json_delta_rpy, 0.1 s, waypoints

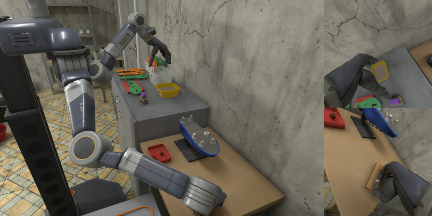R 350 -630 21, 2 1 -100, 92 40 2, 4, tips 18 33 106, 18 60 108, 6 44 66, -10 41 58, -21 40 53. L 522 -50 363, 0 0 -100, -100 0 0, 96, tips 15 12 123, 21 -106 124, 4 -106 125, -13 -107 122, -28 -104 102. Base. Camera 23 -895 608, 46 76 -47, 86 -52 0

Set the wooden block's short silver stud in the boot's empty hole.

{"right": {"position": {"x": 0.5, "y": -0.2, "z": 25.6}, "grip": 0.00, "thumb": {"thumb_x": -0.2, "thumb_y": 3.5, "thumb_z": -2.3}, "index": {"index_x": 1.2, "index_y": -7.2, "index_z": -3.5}, "middle": {"middle_x": 0.0, "middle_y": 0.0, "middle_z": -1.7}, "ring": {"ring_x": -0.1, "ring_y": 0.1, "ring_z": -0.3}, "little": {"little_x": 0.2, "little_y": 0.5, "little_z": -1.0}}, "left": {"position": {"x": 0.1, "y": 0.0, "z": 0.0}, "rotation": {"roll": -0.1, "pitch": -0.1, "yaw": 0.0}}, "base": {"forward": -0.1, "left": 0.2, "turn_left": 0.0}}
